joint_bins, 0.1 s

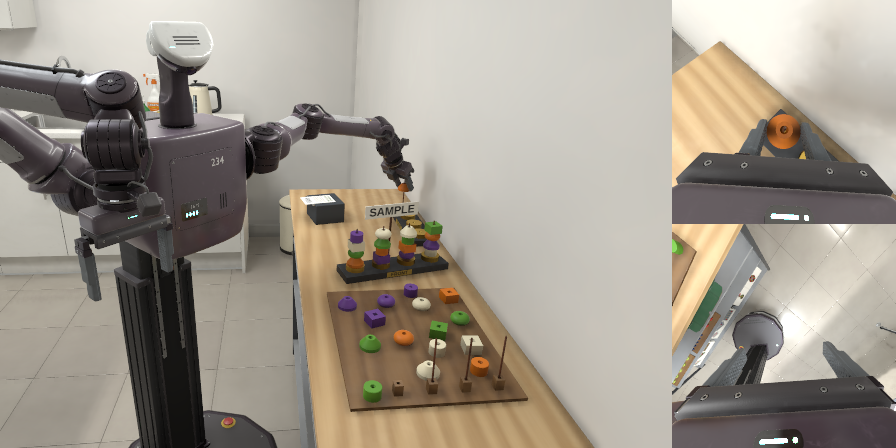R joints 9 137 19 129 -74 53 141, 331 -293 318, 0 0 -100, 0 -100 0, 110. L joints 78 113 -96 50 -47 0 -63, 92 934 119, 6 57 -82, 99 -10 0, 48. Torso joints 728. Base. Camera 994 -640 702, -57 73 -38, 78 62 3

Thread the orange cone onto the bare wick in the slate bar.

128 128 128 128 128 128 128 255 134 125 113 126 136 131 132 89 128 128 128 128
